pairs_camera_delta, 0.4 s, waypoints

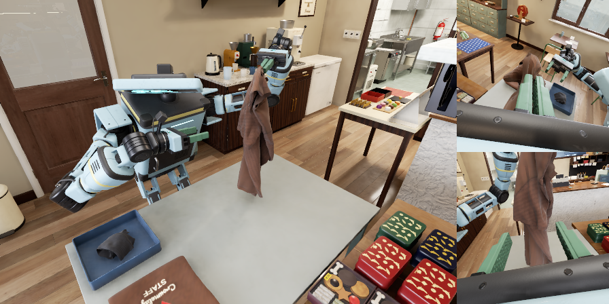R -100 -66 853, 80 -25 55, 60 29 -74, 69. L 128 -301 913, -44 67 -60, -89 -23 39, 4. Base. Camera 1649, 0 -86 -51

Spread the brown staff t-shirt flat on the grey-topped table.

R: position x=+9 y=-19 z=-6 rotation rx=+6.8 ry=-3.2 rz=+2.1 grip=-5 | L: position x=+0 y=+7 z=+2 rotation rx=+0.1 ry=+5.5 rz=+3.6 grip=-1 | base forward=+0 left=+0 turn_left=+0.0
